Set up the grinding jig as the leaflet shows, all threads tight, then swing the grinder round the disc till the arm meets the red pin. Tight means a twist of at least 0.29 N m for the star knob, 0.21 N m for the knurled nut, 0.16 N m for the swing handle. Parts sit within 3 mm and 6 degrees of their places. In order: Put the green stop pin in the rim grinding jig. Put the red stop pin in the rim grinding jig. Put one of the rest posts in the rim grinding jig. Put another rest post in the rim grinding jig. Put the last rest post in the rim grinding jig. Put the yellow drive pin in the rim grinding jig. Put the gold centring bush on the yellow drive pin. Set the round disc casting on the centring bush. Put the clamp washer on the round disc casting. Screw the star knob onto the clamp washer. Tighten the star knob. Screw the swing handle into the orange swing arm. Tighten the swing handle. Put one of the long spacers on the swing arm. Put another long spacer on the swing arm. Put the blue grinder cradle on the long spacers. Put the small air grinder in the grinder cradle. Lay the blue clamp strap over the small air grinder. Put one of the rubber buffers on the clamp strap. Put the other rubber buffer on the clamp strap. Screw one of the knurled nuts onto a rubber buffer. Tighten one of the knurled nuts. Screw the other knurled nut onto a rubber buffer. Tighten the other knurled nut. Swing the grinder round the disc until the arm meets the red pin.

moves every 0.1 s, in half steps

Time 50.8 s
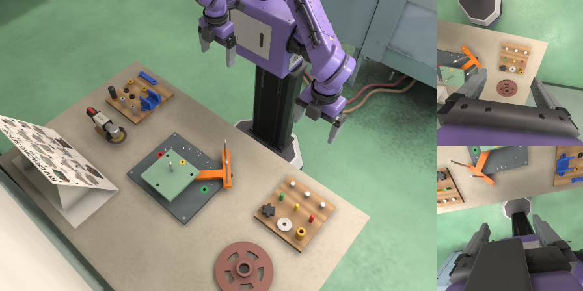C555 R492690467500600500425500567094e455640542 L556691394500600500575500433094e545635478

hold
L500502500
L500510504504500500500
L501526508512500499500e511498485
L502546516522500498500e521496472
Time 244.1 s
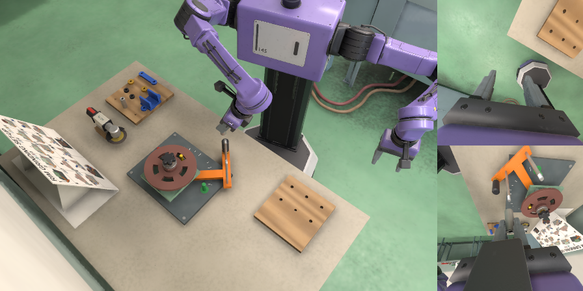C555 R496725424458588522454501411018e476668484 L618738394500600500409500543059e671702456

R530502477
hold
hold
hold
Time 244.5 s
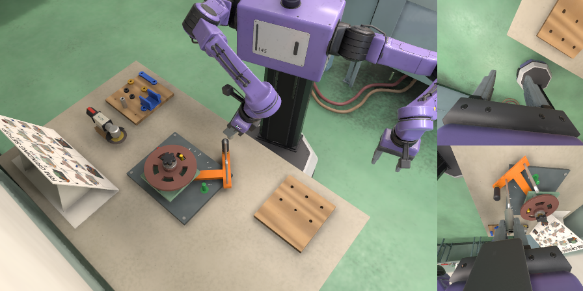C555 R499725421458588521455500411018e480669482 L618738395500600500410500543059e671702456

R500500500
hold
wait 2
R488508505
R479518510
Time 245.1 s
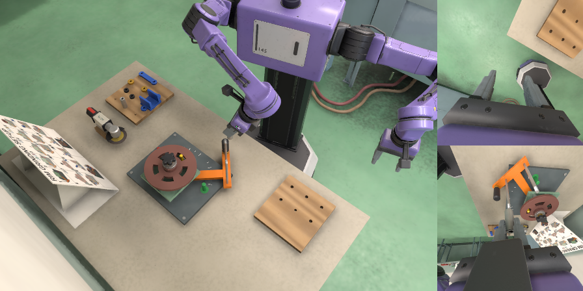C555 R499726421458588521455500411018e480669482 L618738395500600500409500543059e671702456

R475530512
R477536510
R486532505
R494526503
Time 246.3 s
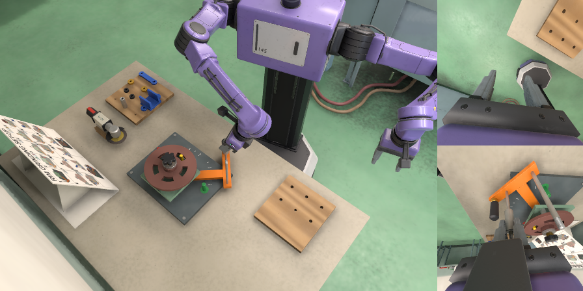C555 R495752423458588522455500411018e472682479 L618738395500600500409500543059e671702456

R500580500
R500578500
R500568500
R500556500
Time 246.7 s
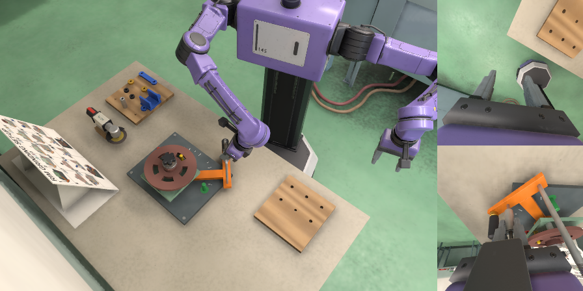C555 R495764423458588522455500411018e472690477 L618738395500600500409500543059e671702456

R500538500
R500524500
hold
R500504500
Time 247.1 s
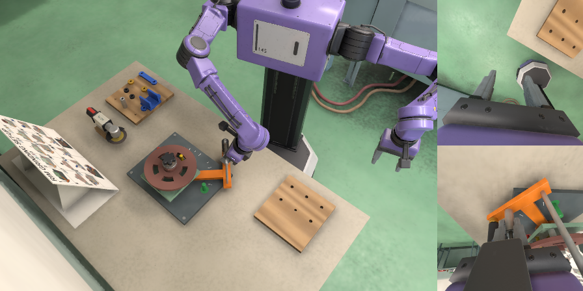C555 R495768423458588521455500411018e472694476 L618738395500600500409500543059e671702456

hold
hold
R500502500500500500516
hold
hold
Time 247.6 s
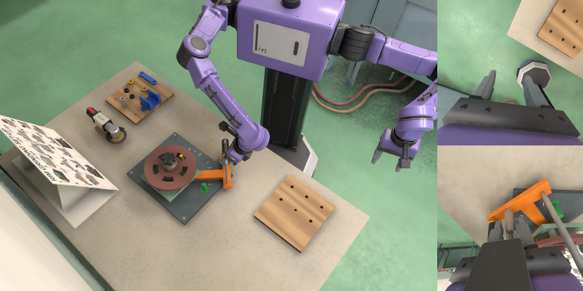C555 R495769423458588521455500411034e472694476 L618738395500600500409500543059e671702456

hold
R500488502
R500466502
R498432502
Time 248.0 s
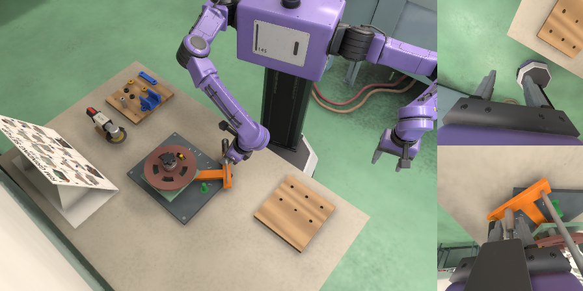C555 R495767423458588521455500411034e472693476 L618738395500600500409500543059e671702456

R496396502
R487368509
R474352519
R451352535
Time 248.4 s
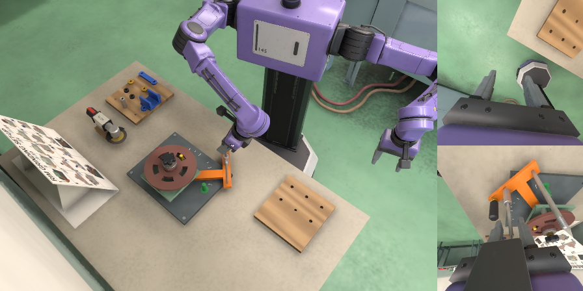C555 R493747424458588521455500411034e470680480 L618738394500600500409500543059e671702456

R429364551
R404388568
R385418582
R372448591
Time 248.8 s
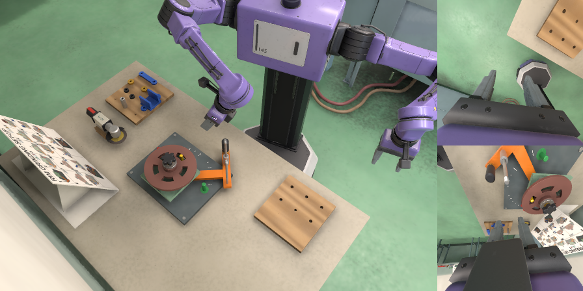C555 R480727434458589520455499411034e459667493 L618738395500600500409500543059e671702456

R365474598
R363496598
R361514600
R363530598
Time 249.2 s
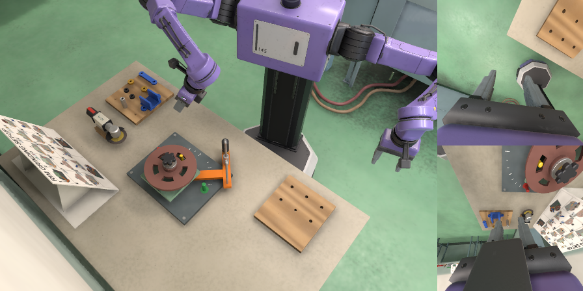C555 R457724450458589520455499411034e443664513 L618738395500600500409500543059e671702456

R365540598
R367548595
R369554595
R370560593
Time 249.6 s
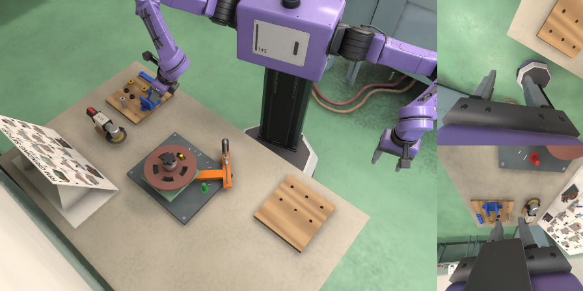C555 R437730464458589521455500411034e432670534 L618738395500600500409500543059e671702456

R372566593
R374572591
R374576591
R378582588
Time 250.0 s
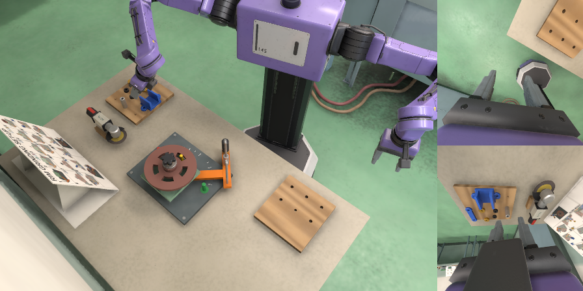C555 R416741480459589521455500411034e427682553 L618738395500600500409500543059e671702456

R382584586
R397582576
R417572560
R444558542
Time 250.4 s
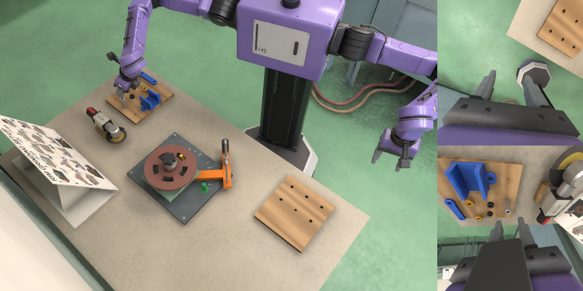C555 R396756494459589521455500411034e427698566 L618737395500600500409500543059e671702456

R464540526
R483524514
R493512507
hold
